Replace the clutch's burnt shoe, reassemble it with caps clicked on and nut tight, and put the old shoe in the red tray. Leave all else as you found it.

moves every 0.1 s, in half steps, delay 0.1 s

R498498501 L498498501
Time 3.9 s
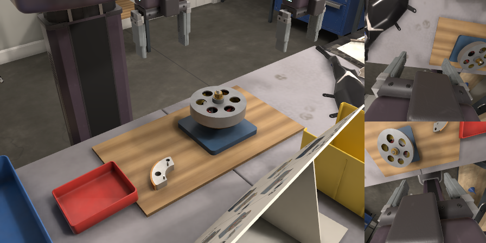C537 R486594439500600500416500446094e451478454 L565606467499600500416499446094e534490488

B499505500
B495517500
B492530500
B491535500
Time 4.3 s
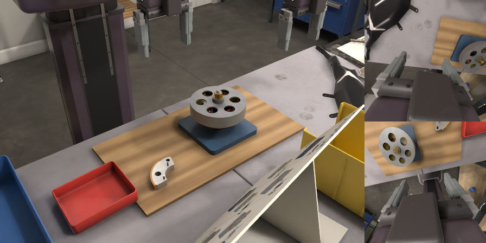C537 R488594442501600501416501446094e453478456 L567606469499600501416500446094e536490490

B492529501
B496515501
R490500491
hold
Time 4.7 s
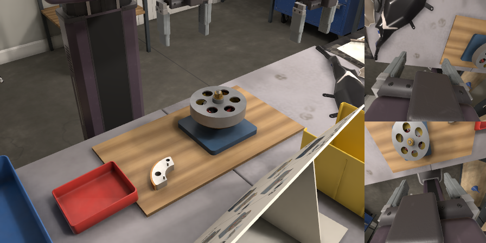C537 R498593452500600499416499445094e461478465 L576606479498600500416498446094e544490499

hold
hold
hold
hold
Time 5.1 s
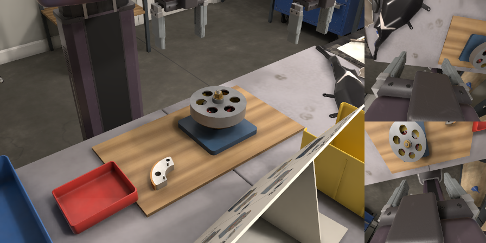C537 R496594450500600500416500445094e461478465 L575606477499600501416499446094e544490499

hold
hold
hold
hold
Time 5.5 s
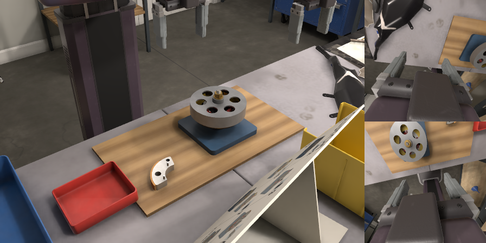C537 R496594450500600500416500445094e461478465 L575606477499600501416499446094e544490499

R504508499500512500460 L508498517500496500500
R510520494500526500460 L518498530500490500500
R520528487500550500460 L530498550499482498500
R532532482500572500500 L536498562499478498500
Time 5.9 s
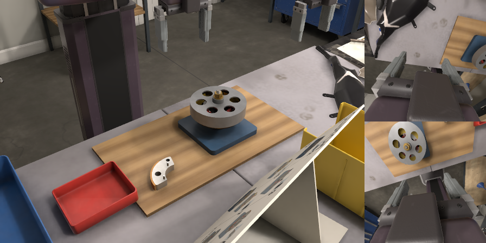C537 R498596449500600500410500457094e463480464 L578606482499600500419499442094e545490501

R540532478498586499500 L529498558501482498500
R540532476498592499460 L519498543501488498500
R540532476499594498479 L509498521501492498500
R542532477499596498500 L500496506
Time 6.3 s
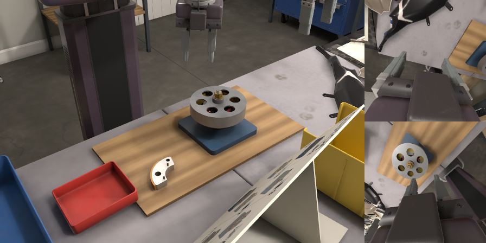C537 R507604444499600500402499520035e470488460 L583606492500600499426500433094e549490508

R540532476499590498500
R535532479498582499500
R527528487498560499500
R517522492499538498500
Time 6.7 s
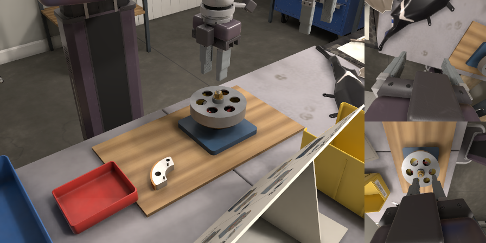C537 R515611440499600500432499574034e476498457 L584606492500600500427500432094e549489508

R505512495499518498500 L498498501
R498504499
hold
hold
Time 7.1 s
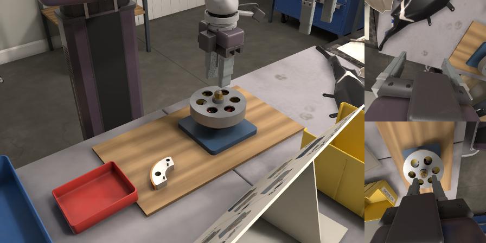C537 R516613439500600500442500581034e477502456 L584606492500600500427500432094e549489508

hold
R498498499
R498496499 L496496501
hold
R496496501
R496498501
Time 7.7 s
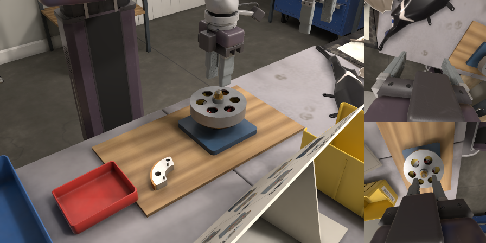C537 R517613439500600500441500581034e477501456 L583606493500600500427500432094e549489508

hold
hold
R501508498
R502518494501498498500
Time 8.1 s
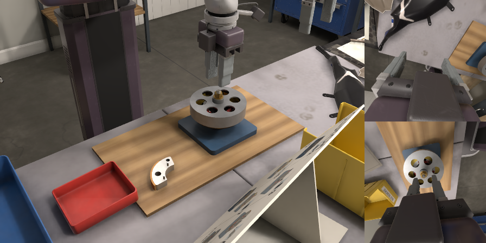C537 R517613439500600500441500581034e477501456 L583606493500600500427500432094e549489508

R502528494
R499534498
R498532499
R498524501
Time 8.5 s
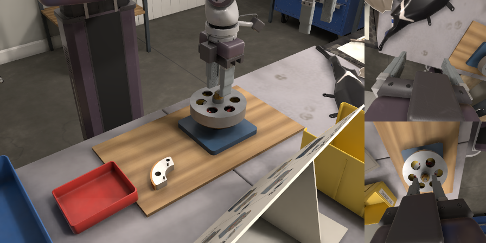C537 R517620438500600500441500580034e479506455 L583606492500600500427500432094e549489508

R498512501
hold
hold
R498498501501500498466
hold
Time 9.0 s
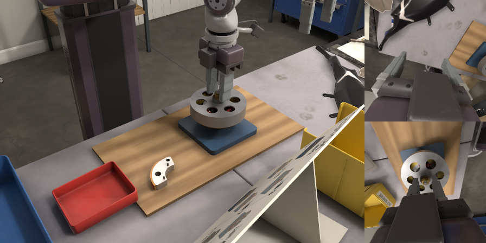C537 R517622438501600500441500580034e480509454 L583606493500600500427500432094e549489508

R496498499
hold
hold
R498498501
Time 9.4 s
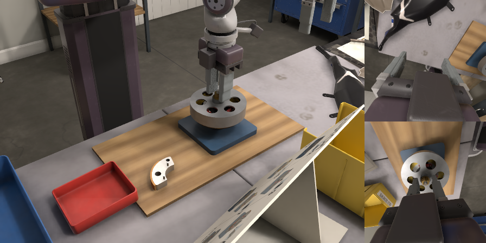C537 R517622438501600500441500580034e480509454 L583606493500600500427500432094e549489508

hold
hold
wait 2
R498498501500478500500
R498498501500454500500
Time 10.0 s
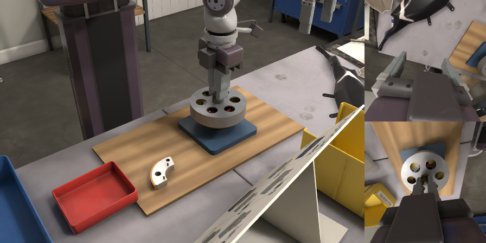C537 R517622438501600500441500580016e480509454 L583606492500600500427500432094e549489508

R498498501498426499500
R498498501498406499500
R498498501500398500500
R498498501500396500500
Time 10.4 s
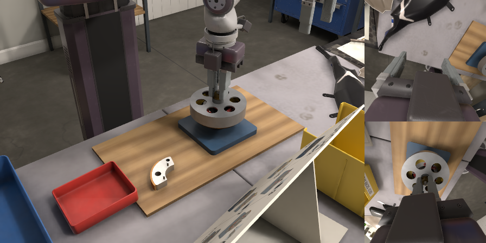C537 R517622438501600500409501542016e480509454 L583606492500600500427500432094e549489508

R498498501500396500500
R498498501500396500500
R498498501500396500500
R498498501500396500500
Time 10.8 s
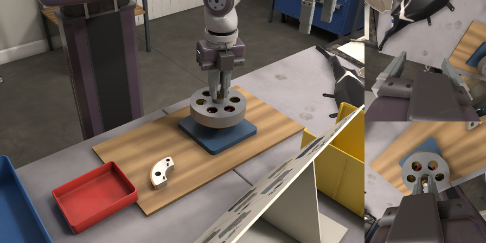C537 R517622438501600500405501467016e480509454 L583606492500600500427500432094e549489508

R498498501500394500500
R498498501498394499500
R498498501498396499500
R498498501500396500500
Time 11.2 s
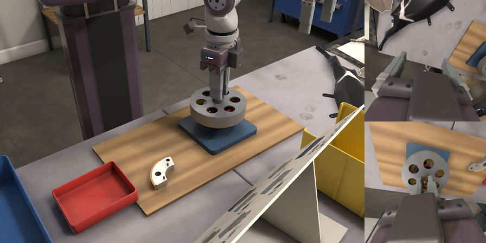C537 R517622438501600500455500411016e480509454 L583606493500600500427500432094e549489508

R496498501500396500500
R496498501500394500500
R496498501500394500500
R496498501500396500500
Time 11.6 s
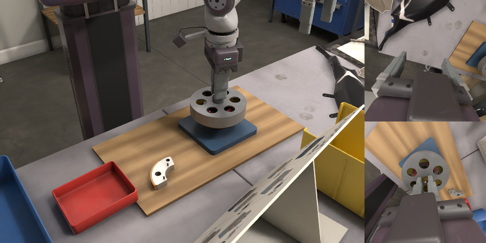C537 R517622438501600500530500405016e479509454 L583606493500600500427500432094e549489508

R496498501500396500500
R498500501500396500500
R498500501500396500500
R498500499501396498500
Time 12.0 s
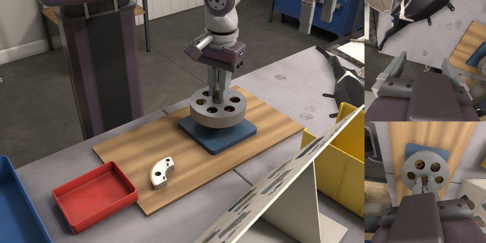C537 R517622438501600500588500452016e479509454 L583606493500600500427500432094e549489508

R498500499501394498500
R498500499499394498500
R498500499499396498500
R498500499498400499500
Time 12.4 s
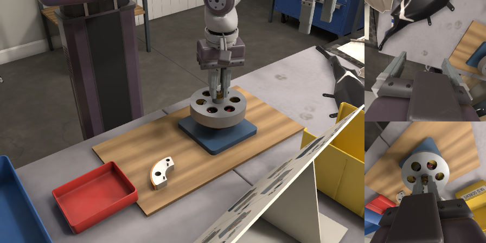C537 R517622438501600500596499528016e479509454 L583606493500600500427500432094e549489508

R498500499498416499500
R498500499500438500500
R498500499501468498500
R498500499501490498500
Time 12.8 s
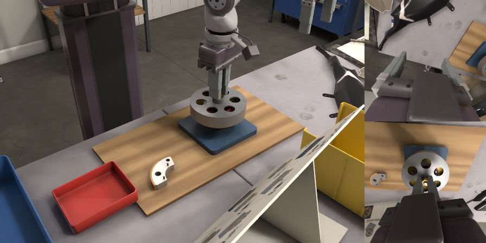C537 R517622438500600500563500578016e479509454 L583606493500600500427500432094e549489508

hold
hold
R498500499500500500510
R498500499500500500509
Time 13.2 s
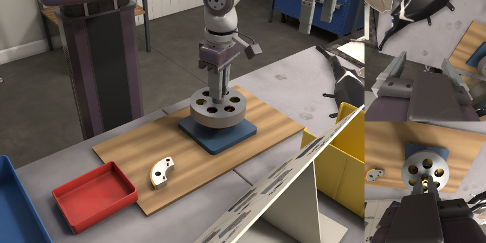C537 R517622438501600500559499581016e479509454 L583606493500600500427500432094e549489508

hold
hold
R498496501500514500500
R498498501500534500500
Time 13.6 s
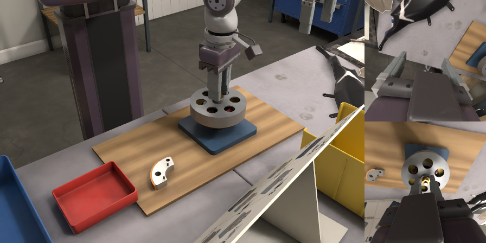C537 R517622438501600500559499581025e479509454 L583606492500600500427500432094e549489508

R498498501500560500500
R498498501500588500500
R498498499500604500500
R498498499500608500500
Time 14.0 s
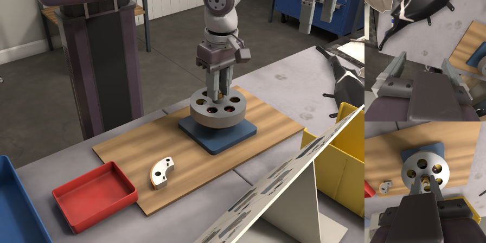C537 R517622438501600500587499550025e479509454 L583606493500600500427500432094e549489508

R498498501500610500500
R498498501500610500500
R498498501499610502500
R498498499499610502500
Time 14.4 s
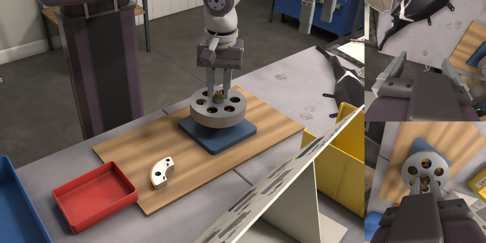C537 R517622438501600500596499472025e479509454 L583606493500600500427500432094e549489508

R498498499500608500500
R498500501500610500500
R498498501500610500500
R498498501500610500500
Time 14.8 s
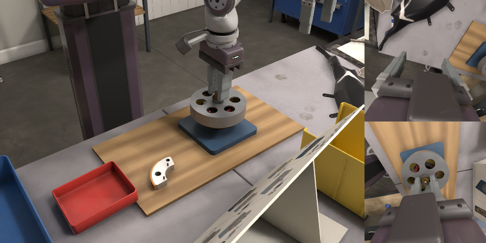C537 R517622438500600500546500411025e479509454 L583606493500600500427500432094e549489508

R498498501500610500500
R496498501500610500500
R496498501500608500500
R498498499500608500500
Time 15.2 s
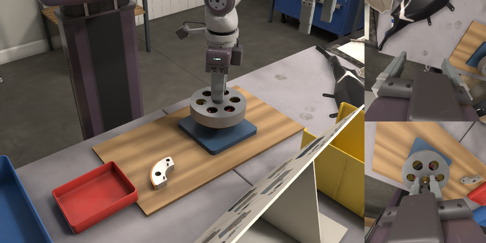C537 R517622438500600500468500405025e479509455 L583606493500600500427500432094e549489508

R498500499500610500500
R498500501500610500500
R498498501500610500500
R498498501500608500500e505496495 Le498502499
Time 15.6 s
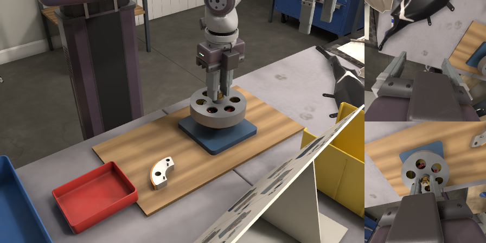C537 R517622438500600500410500457025e479509455 L583606493500600500427500432094e549489508

R498498499501608498500
R498498499501610498500
R498498499500610500500
R498498501500608500500
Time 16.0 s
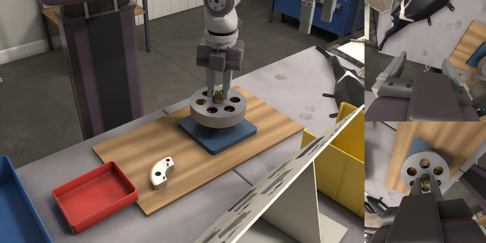C537 R517622438501600501407501536025e480509454 L583606493500600500427500432094e548489508

R498498501500596500500
R498498501500576500500
R498498499500548500475
R498498499500522500500
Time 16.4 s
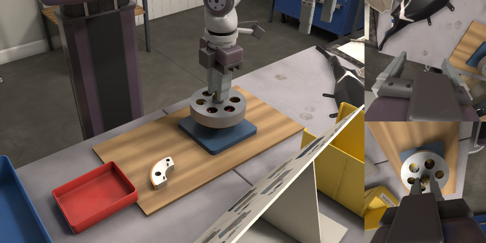C537 R517622438501600501451500587025e480509454 L583606493500600500427500432094e548489508

hold
hold
R498498501500486500500
R498498501500466500500
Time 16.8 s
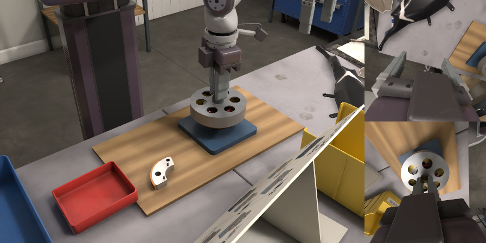C537 R517622438501600501460500592016e480509454 L583606493500600500427500432094e548489508

R498498501500438500500
R498498501500412500500
R498498501501396498500
R498498501501392498500
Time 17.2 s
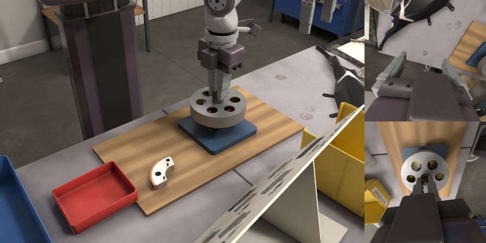C537 R517622438500600501426500567016e480509454 L583606492500600500427500432094e548489508

R498498501501392498500
R498498501500392500500
R498498501500390500500
R498498501501390498500
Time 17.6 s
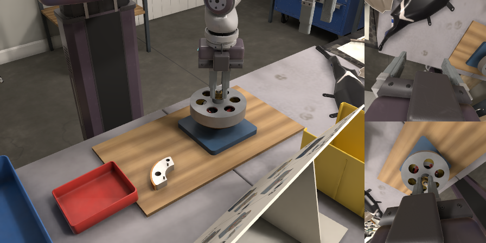C537 R517622438500600501400500494016e480509454 L583606492500600500427500432094e548489508

R498498501501390498500
R498498501501390498500
R498498501501390498500
R498498501501392498500
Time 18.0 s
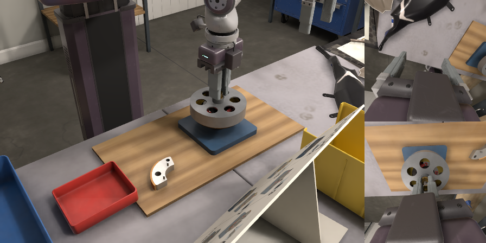C537 R517622438500600501436501423016e480509454 L583606492500600500427500432094e548489508

R498498501500392500500
R498498501500390500500
R498498501501390498500
R498498501501390498500
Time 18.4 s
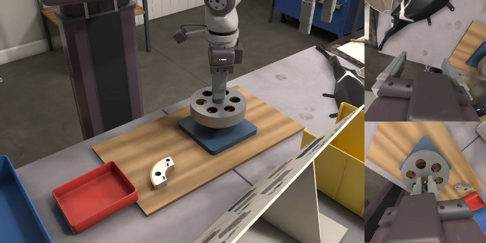C537 R517622438500600500511500401016e480509454 L583606492500600500427500432094e548489508

R498498501501390498500
R498498501501392498500
R498498501501392498500
R498498501501390498500
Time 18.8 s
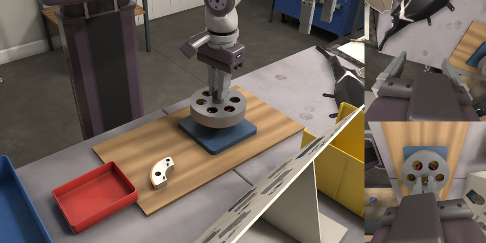C537 R517622438500600500579500439016e479509454 L583606492500600500427500432094e548489508

R498496501501390498500
R498496501501390498500
R498496501501392498500
R498496501501392498500
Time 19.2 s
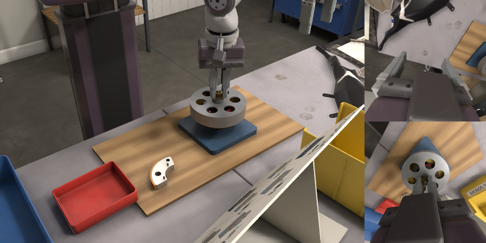C537 R517622438500600501599500515016e479509454 L583606492500600500427500432094e548489508

R498496501501402498500
R498498501501424498500
R498498501501452498500
R498498501501478498500
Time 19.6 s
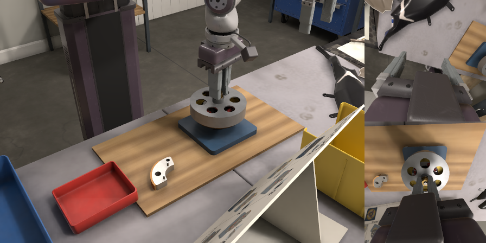C537 R517622438500600500567500575016e479509454 L583606492500600500427500432094e548489508

hold
hold
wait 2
R498498501500500500510
R498498501500500500509
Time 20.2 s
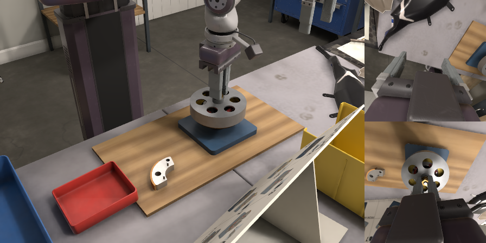C537 R517622438500600500559500581016e479509454 L583606493500600500427500432094e548489508

hold
hold
R498498499501512498500
R498498499501534498500
